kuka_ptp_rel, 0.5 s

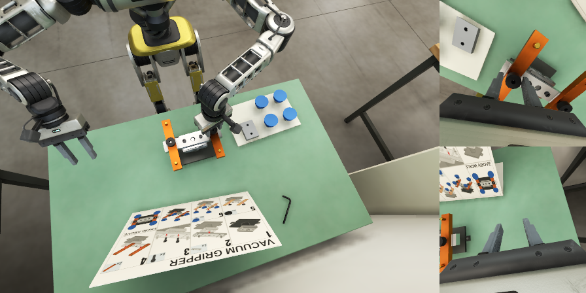R joints 62 72 -56 118 -117 74 42, 491 -318 187, 58 2 -82, 4 -100 0, 43. L joints 85 23 -85 84 -95 93 79, 490 79 125, 0 0 -100, 32 -95 0, 39. Torso joints 412. Base. Camera 758 -6 762, -30 13 -94, 30 95 4

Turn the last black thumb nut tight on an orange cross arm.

R: PTP_REL {A1 -0.05, A2 0.00, A3 -0.04, A4 0.07, A5 -0.10, A6 -0.03, A7 0.08}
L: PTP_REL {A1 0.26, A2 0.11, A3 -0.51, A4 0.15, A5 0.34, A6 -0.51, A7 32.38}
L: GRIP(0.0)
